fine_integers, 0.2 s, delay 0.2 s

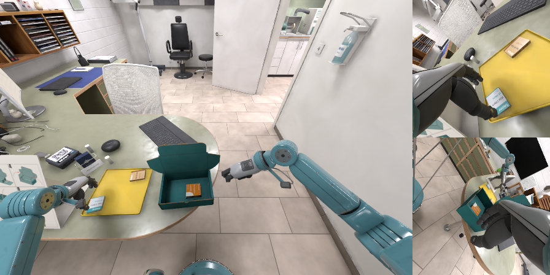R 430 -109 873, 24 10 -97, -13 99 7, 30, tips 15 24 124, 21 69 126, 4 69 125. L 375 470 823, -2 8 -100, -96 -27 0, 75, tips 15 -2 124, 21 -92 125, 4 -92 125. Base. Camera 147 1 1375, 72 1 -70, 1 -100 0
43044,-10856,87296,-1751,28900,1243,3033,1505,2395,12449,2106,6917,12554,365,6939,12532,37476,47005,82257,-24634,18701,1022,7533,1549,-157,12434,2149,-9162,12531,379,-9219,12539,0,0,0

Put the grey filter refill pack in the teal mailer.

43079,-10832,87276,-1750,28903,1243,3042,1546,2379,12486,2073,6885,12563,365,6933,12535,37282,47086,78672,-24660,18649,1030,7553,1553,-166,12431,2147,-9183,12529,381,-9188,12539,8,-1,-2
